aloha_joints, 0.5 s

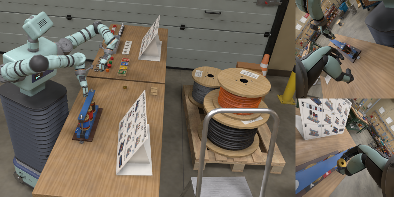R joints 127 32 -95 105 -128 117 -82, 448 -5 1029, -1 0 -100, 73 -68 -1, 23, tips 13 21 104, 20 57 106, 6 57 105. L joints 58 99 -37 121 151 -76 -23, 390 263 1040, 0 0 -100, -18 98 0, 21, tips 14 -16 91, 14 -63 91, 6 -37 62. Torso joints 215. Base. Camera 1469 -1170 2085, -37 73 -58, 87 49 6
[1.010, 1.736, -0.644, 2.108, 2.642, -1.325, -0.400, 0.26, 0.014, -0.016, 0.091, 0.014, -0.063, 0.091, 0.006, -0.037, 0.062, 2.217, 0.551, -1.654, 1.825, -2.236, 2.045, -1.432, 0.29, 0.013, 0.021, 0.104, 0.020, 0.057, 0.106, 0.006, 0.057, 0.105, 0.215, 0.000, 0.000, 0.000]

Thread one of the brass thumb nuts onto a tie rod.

[1.010, 1.737, -0.644, 2.108, 2.643, -1.325, -0.401, 0.26, 0.014, -0.016, 0.091, 0.013, -0.063, 0.091, 0.006, -0.037, 0.062, 2.200, 0.567, -1.707, 1.695, -2.206, 2.193, -1.353, 0.11, 0.014, 0.030, 0.102, 0.020, 0.051, 0.104, 0.005, 0.052, 0.104, 0.215, 0.000, 0.000, 0.000]
